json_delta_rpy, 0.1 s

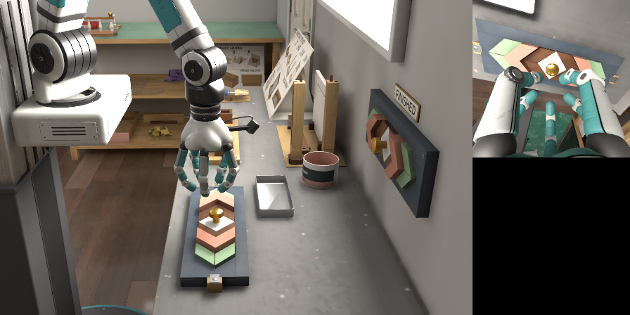R 387 -184 126, 0 0 -100, -65 -76 0, 50, tips 0 -34 146, 31 -8 146, 17 27 146, -20 25 146, -29 -13 146. Base. Camera 436 -1163 622, 1 91 -41, 100 -1 0

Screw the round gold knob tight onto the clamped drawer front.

{"arm": {"position": {"x": -11.6, "y": -0.1, "z": 15.7}, "grip": 0.45, "thumb": {"thumb_x": 0.0, "thumb_y": -3.6, "thumb_z": -1.0}, "index": {"index_x": 4.0, "index_y": -1.9, "index_z": -0.8}, "middle": {"middle_x": 2.3, "middle_y": 2.5, "middle_z": -0.6}, "ring": {"ring_x": -1.8, "ring_y": 3.3, "ring_z": -1.1}, "little": {"little_x": -3.5, "little_y": -0.2, "little_z": -0.7}}}
